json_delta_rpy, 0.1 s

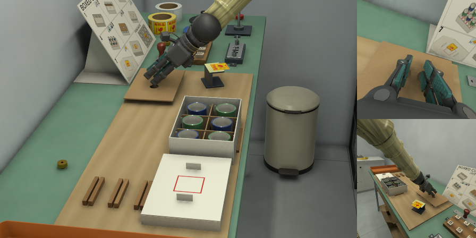R 888 -148 859, 69 19 -70, 26 -97 0, 30. Base. Camera 75 1362 1614, 39 -79 -47, -91 -42 -3

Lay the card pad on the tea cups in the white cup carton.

{"arm": {"position": {"x": 0.2, "y": 0.0, "z": -1.2}}}
